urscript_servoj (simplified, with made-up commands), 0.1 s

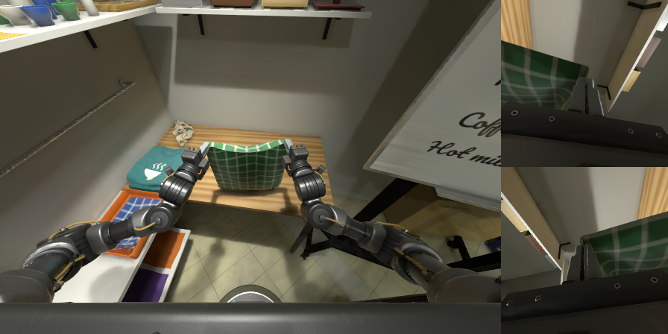R joints 32 27 -65 117 52 -42 -77, 617 -140 418, 99 17 -2, -2 1 -100, 2. L joints 33 37 -68 122 47 -42 -68, 599 165 418, 97 -24 -3, 2 -1 100, 2. Torso joints 945. Base. Head 0 49. Camera 129 1 838, 66 0 -75, 0 -100 0
right: servoj([0.5510, 0.4760, -1.1264, 2.0469, 0.9112, -0.7414, -1.3499])
right: rq_move(249)
left: servoj([0.5826, 0.6474, -1.1894, 2.1275, 0.8133, -0.7301, -1.1814])
left: rq_move(250)
set_torso([0.945])
set_base([0.000, 0.000, 0.0000])
set_head([0.0004, 0.8518])

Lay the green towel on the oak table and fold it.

right: servoj([0.5805, 0.4751, -1.0972, 2.1131, 0.9231, -0.7613, -1.4141])
right: rq_move(244)
left: servoj([0.6030, 0.6274, -1.1495, 2.1881, 0.8505, -0.7591, -1.2680])
left: rq_move(255)
set_base([0.000, 0.000, -0.0003])
